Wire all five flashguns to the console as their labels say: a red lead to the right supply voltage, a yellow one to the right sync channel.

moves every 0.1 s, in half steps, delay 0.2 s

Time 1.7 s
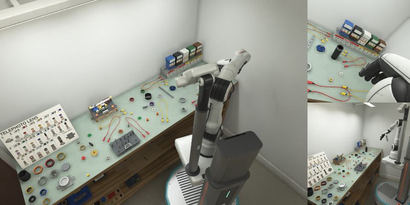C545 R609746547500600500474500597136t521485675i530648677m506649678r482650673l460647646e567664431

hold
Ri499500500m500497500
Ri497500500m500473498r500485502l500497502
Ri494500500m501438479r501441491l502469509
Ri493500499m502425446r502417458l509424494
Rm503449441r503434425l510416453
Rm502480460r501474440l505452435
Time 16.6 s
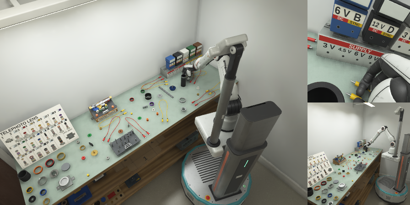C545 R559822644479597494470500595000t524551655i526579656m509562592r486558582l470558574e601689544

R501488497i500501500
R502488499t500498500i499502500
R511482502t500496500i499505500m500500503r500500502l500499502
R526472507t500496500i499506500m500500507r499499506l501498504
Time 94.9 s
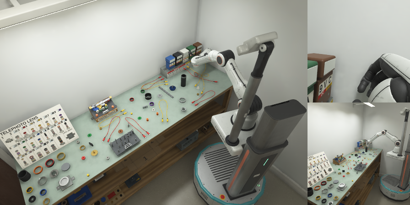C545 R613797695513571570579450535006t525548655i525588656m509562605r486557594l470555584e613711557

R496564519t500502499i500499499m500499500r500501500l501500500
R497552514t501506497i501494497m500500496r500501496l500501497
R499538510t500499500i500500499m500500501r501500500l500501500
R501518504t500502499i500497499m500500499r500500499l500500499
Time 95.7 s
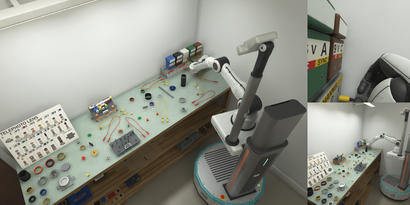C545 R612814701513570570579450535000t525552654i526585656m509561604r486557593l470556584e611727563

R503506508i499501501
R504512517t499497502
R505514516m500500501l500500501
R503510508i500499500
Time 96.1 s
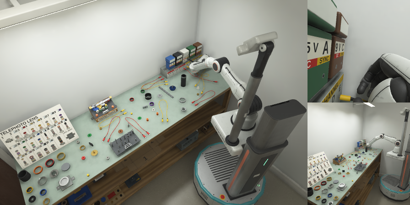C545 R612816703513570570579450535001t525551654i525585657m509562605r486557594l470555584e612730564

R504506502t501502499i501498499r500500499l500500499
R506504501t501506497i501495497m500500496r500500496l501500497
Rt501508496i501493496m500499495r500500496l501500496
Rt501507497m500500495r500500496l501501496
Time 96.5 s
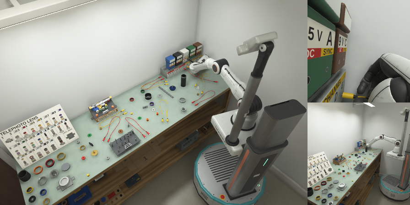C545 R613818704513570570579450535000t525555653i526581655m509562602r486557591l470556582e612733565

R502498499t499495503i499504503m500500503r500500503l500500503
Ri499501504m500501506
Ri500499503
Rt500498501i501496500
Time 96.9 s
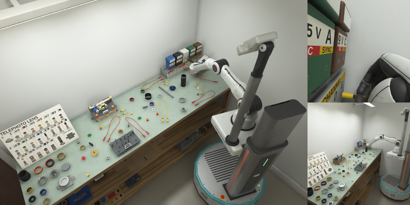C545 R613818704513570570579450535000t524554654i526581657m509561604r486557593l470556584e612733565

Ri501495499
Ri500494499
R500500500
R498500501i501495499
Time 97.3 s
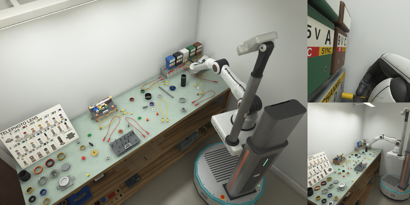C545 R613818704513570570579450535000t525553655i526576657m509562606r486557594l470556585e612733565

Rt500503499i501497498m500500499
R497500502t501505498i501496497m500500497r500500498l500500498
Rt500504498i500496498m500500496r500501497l500500497
Rr500501497
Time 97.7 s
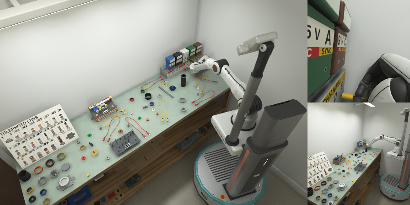C545 R613818704513570570579451535000t524554654i527575656m509562604r486557593l470556584e612733565

Rm500500498r500501498
Rl501501499
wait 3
R496498501
R494498502
R492496503
R491496504
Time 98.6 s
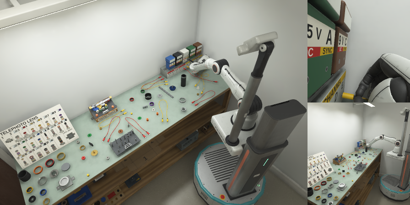C545 R613818705513570570579451535000t524554654i526575657m509562601r486558590l470557581e612734565

R491496504
R489496505t501504499m499500499r500500499l500500499
Rt501505498i501494497
Rm500500498r500500498
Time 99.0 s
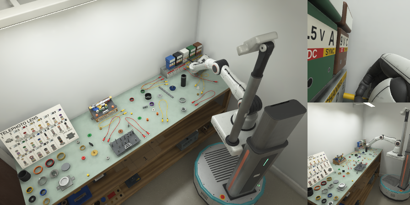C545 R612818705513570570580451535000t524554654i526575657m509562601r486558590l470557581e612734565

Rt502506498l500500499
Ri502492496
Rt502507497m500500499r500500499l501500499
Ri502491496m500500498
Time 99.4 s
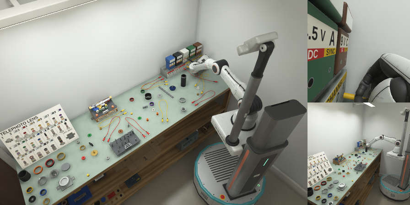C545 R612818705513570570580451535000t524555654i527576657m509563599r486558588l469557579e611734565

Rt501508496i501490495r499501499
hold
R491498504t502509496i502489494m500500499r500501498l500501499
hold
R492498505t503510495i503488493m500500499l500500499
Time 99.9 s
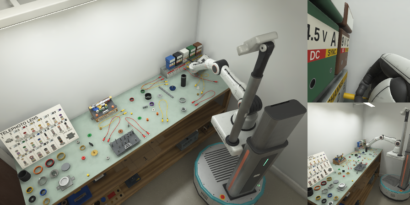C545 R612818705513570570580451535000t523556654i526576657m509563597r486559586l469557578e611735565

R490498507
Rt502511494i502486492m500500499r500500499l501500499
R487496509
Rt502512494i501485492m500500498r499500499
hold
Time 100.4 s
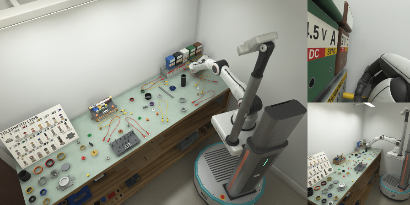C545 R612818705513570570580451535000t525556654i528576657m509563596r486559585l470557577e611735565

Rt503513493i503484491r500501499l500500499
hold
Rt504514493m500500499r500501498l500501499
Rt504515492i504483490
hold
Rt504516492i504482489m500500499l501500499
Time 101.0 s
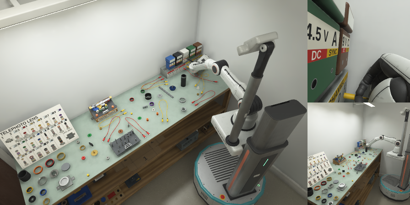C545 R612818706513570570580451535000t523556654i526576657m510563593r486560583l469558575e611735565

R487496506
Rt504517491i504480488m500501498r500500499
R487496509
Rt504518490r500501498l500501499
R485496510i504479487
hold
Rt504520489i504478486m500500499l500500499
hold
Ri505477485m500500498r499501499
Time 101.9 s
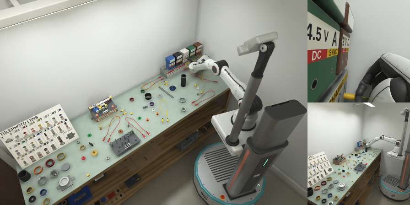C545 R612818706513570570580451534000t523556654i526576657m510564590r486561580l469559573e611736565

hold
hold
R485496510
hold
R484496513
R483496514
R481496515
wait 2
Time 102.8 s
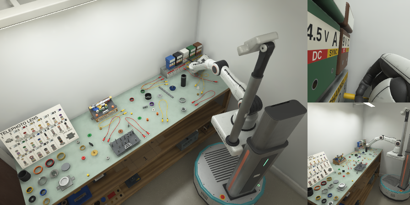C545 R612818706513570570580451534000t523556654i526577657m510564589r485561580l468559573e611736565

R482496517
hold
hold
R485496510
R492498505
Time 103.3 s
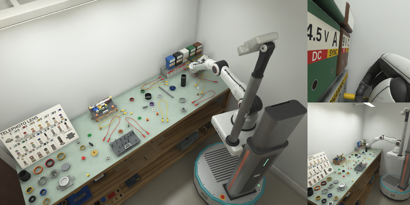C545 R612818706513570570580451534000t523556653i526577657m510564589r485561580l468559573e611736566

R497498499
R502500496
R504500495
hold
